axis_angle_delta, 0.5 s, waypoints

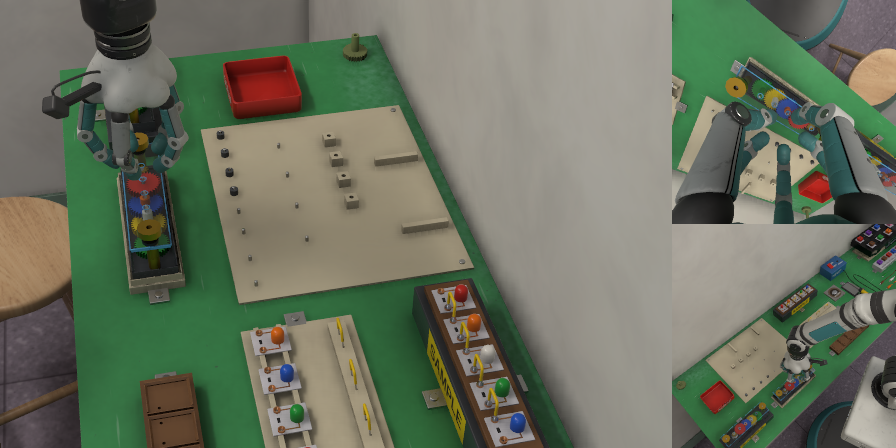R 410 44 127, 0 1 -100, 63 78 0, 38, tips 0 -27 147, 26 -8 146, 16 22 147, -16 22 146, -26 -9 147. Base. Camera 64 -922 904, 41 63 -66, 85 -53 1

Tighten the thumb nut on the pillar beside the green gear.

position: -1.1 -3.1 -0.2; rotation: 0.00 0.00 1.00 43.6; thumb: 0.0 0.0 0.0; index: 0.0 0.1 0.0; middle: 0.1 0.0 0.0; ring: 0.0 0.0 0.0; little: -0.1 0.0 0.0
